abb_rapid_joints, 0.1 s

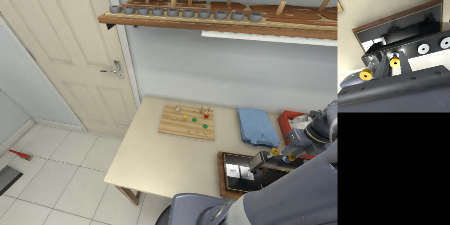R joints 40 15 98 0 67 -42, 338 -231 275, 0 0 -100, 4 -100 0, 26. Torso joints 542. Base. Camera 18 168 766, 65 13 -74, 20 -98 0
MoveAbsJ [39.7,14.6,98.4,-0.1,67.0,-41.9], vmax, fine, tool0;
g_MoveTo 26.0;
Set_torso [542.0];
Set_base [0.0,0.0,0.0];

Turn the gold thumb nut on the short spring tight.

MoveAbsJ [41.7,12.1,101.2,0.0,66.6,-43.8], vmax, fine, tool0;
g_MoveTo 25.5;
Set_base [0.0,-0.1,0.0];
